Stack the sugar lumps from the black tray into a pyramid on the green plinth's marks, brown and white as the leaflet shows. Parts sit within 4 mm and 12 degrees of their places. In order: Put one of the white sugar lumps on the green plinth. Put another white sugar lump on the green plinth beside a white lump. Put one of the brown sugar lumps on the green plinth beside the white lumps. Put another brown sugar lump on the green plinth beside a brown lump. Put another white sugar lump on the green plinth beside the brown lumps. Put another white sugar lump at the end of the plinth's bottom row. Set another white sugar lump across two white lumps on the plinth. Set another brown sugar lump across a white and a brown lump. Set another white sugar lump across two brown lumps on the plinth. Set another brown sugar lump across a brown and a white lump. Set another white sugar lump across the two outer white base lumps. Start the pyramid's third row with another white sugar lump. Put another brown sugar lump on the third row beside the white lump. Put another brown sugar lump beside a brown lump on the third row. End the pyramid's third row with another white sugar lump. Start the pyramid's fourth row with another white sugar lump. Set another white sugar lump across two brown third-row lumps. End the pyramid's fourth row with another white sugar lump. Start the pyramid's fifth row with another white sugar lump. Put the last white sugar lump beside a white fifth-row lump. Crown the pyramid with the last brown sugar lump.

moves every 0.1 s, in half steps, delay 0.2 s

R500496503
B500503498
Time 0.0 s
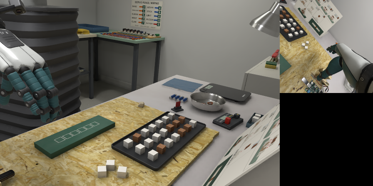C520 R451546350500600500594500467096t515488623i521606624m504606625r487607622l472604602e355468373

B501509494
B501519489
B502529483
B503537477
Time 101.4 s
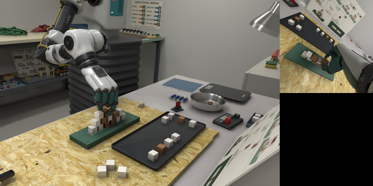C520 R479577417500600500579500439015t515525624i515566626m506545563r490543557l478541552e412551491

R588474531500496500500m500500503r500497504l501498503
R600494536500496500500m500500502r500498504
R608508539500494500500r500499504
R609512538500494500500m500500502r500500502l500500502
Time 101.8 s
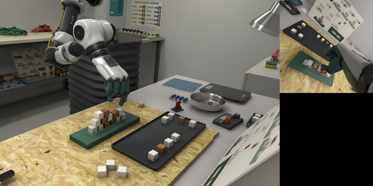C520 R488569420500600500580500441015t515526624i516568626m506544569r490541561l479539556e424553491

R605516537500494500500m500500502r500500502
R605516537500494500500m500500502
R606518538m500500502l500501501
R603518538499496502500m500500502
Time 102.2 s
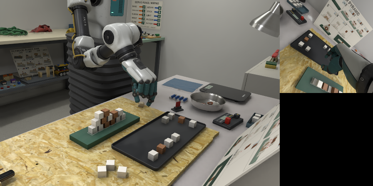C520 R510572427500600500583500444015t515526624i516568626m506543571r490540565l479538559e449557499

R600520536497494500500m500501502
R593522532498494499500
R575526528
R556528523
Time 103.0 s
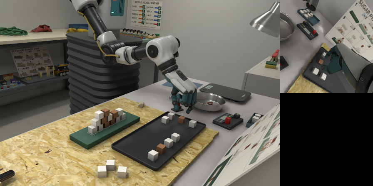C520 R543583438500600501585500448015t515526624i516568626m506544574r490540566l478539560e475551510

hold
R499512504
R499524504500498500500
R497530503
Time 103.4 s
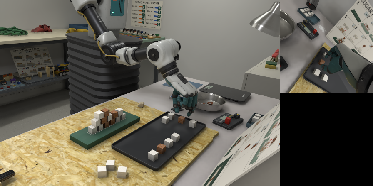C520 R544585438500600500585500448015t515526624i516568626m506544574r490540566l478539560e475551511

R500522500
R499512502
R500502503
hold
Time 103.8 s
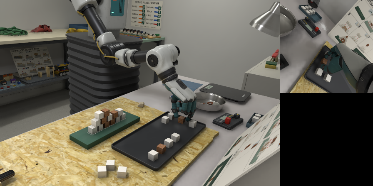C520 R544590438500600501586500449015t515526624i516568626m506544574r490540566l478539560e474552511

hold
Rt500505500i500494500
R502498501
Ri500494500
Rt500504500
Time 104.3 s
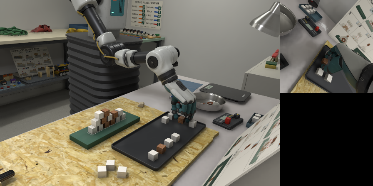C520 R544591438500600500586500449014t515526624i516567626m506544574r490540566l478539560e474552511

Rt500503499i500495498
R499494502t500507498i501491497m500500497r500500498l501500498
R499482502t501510497i502488496r500500497
R496466502t501511497i502490497m500500497l501500497
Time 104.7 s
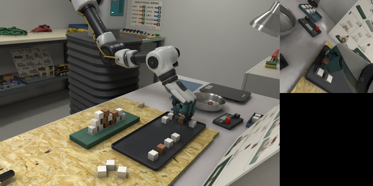C520 R544591438500600500586500449008t515530625i515562626m506544574r490540566l478539560e474552511

R481444498497502500500t501511497i502490497m500500497r500500497
R461434494m500500497r500500497l501500497
R433436487500504500500m500500497
R414450481502506501500m500500497r500500497l500500498
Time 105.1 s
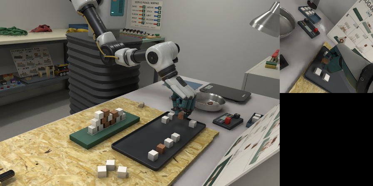C520 R543586438500600500586500448007t515530624i516560625m506544571r490540563l479539557e474552511

R398462476502506501500m500500497l500500498
R397466475500506500500
R397472475500506500500m500500497r500501498l500501498
R397472475500506500500
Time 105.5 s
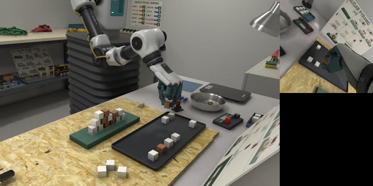C520 R527575434500600499584500445007t515531624i516560625m507544567r490540560l479539554e464555507

R398474476502504501500
R398474476500504500500m500501498r499501498l500501499
R402478477500506500500
R407484478500506500500
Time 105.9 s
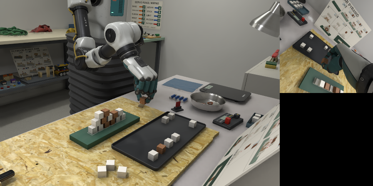C520 R506570428500600499582499442007t515531624i516560625m507544564r491541558l479540552e445558499

R423494483t502511497r500502499l500501499
R439504486
R464512494
R483516496500502500500
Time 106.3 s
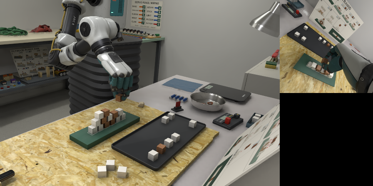C520 R487568423500600499580499439007t515531624i516560625m507545563r490542556l478541551e421554493

hold
hold
hold
hold
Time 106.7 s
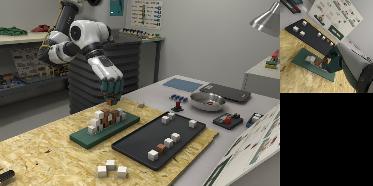C520 R482571422500600499579500439007t516531624i516560625m507545563r490543556l478542551e414552492

R500508503
R500520503
R500530503
R502528501
R500522503502500501500
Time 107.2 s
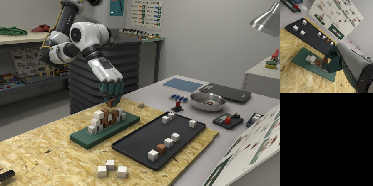C520 R482573422500600499579500439007t516531624i516560625m507545563r490543556l478542551e414553493

R500512503
R499504502
hold
hold
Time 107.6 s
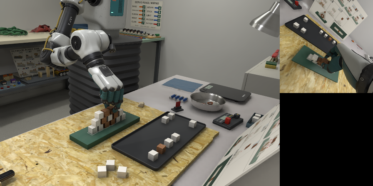C520 R482578422500600500579500439007t516531624i516560625m507545563r490543556l478542551e415555495

Rt500505499i500495499
R502498501t499500500i500499500
Rt500498500i500502500
R500498503t500496500i500504500
R500494503
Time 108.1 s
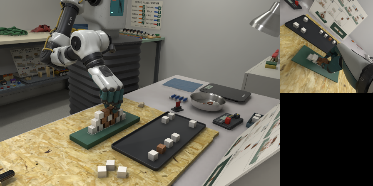C520 R482578422500600500579500439008t516530624i516561626m507545563r490543556l478542551e415555495

R500488503
R500474503i500503500m500499505r500498504l500498504
R506462505m500499506r500499504l500499503
R534456512i499502500m500500506r500498507l501498506
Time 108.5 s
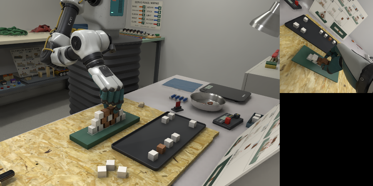C520 R482578422500600500579500439013t516527624i516565626m507545563r490543556l478542551e415555495

R566464523t499500500m500500503
R596484532m500500502r500500504l500500503
R607504536m500500502r500500502l500500502
R610518536r500500502l500500502
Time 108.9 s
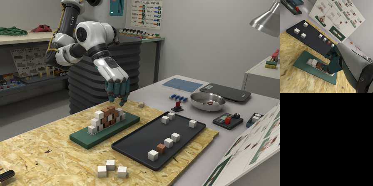C520 R488571424500600500579500439015t515526624i515567626m507544569r490541562l479540556e424556494

R607524536498502499500m500500502l501499502
R603528535m499500502r500500502
R596532535
R581534528m500500502
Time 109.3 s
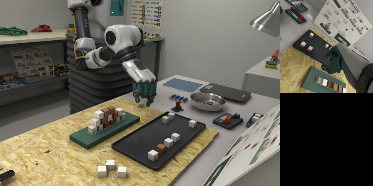C520 R510574430500600500579500438014t515526624i515567626m507544571r490541565l478539559e450559503

R560534521m500500502
R535530514
R516524508m500500501r500499500
hold
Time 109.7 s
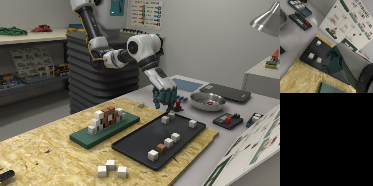C520 R527581436500600500579500438014t515526624i515567626m506544573r490541566l479539559e464558511

R500502503
hold
R500498503
hold
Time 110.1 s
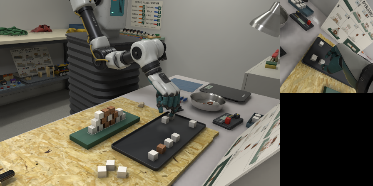C520 R529585436500600500579500438014t515526624i515567626m506544574r490540566l479539559e465558513

hold
R499508502
R500522500
R499528502
R499520502
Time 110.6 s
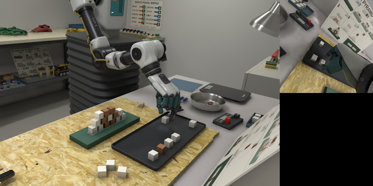C520 R529587436500600500579500438014t515526624i515567626m506544574r490540566l479539559e465558513

R499510502
hold
R500498503
hold
